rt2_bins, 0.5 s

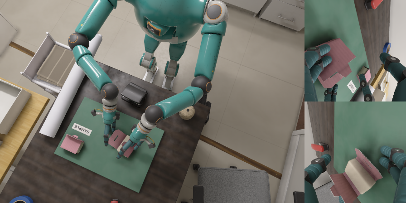R 729 -57 905, 71 13 -69, -66 -19 -72, 88, tips 0 -53 145, 12 52 147, -12 53 147. L 764 57 959, 68 -28 -68, 58 -35 73, 88, tips 0 54 146, 12 -52 146, -12 -52 147. Base. Camera 774 167 1919, -26 -8 -96, -33 94 1

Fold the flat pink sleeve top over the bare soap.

0 142 145 136 128 129 128 76 128 128 128 128 128 128 128 128 128 126 121 123 128 128 133 76 128 128 128 128 128 128 128 128 128 128 128 128
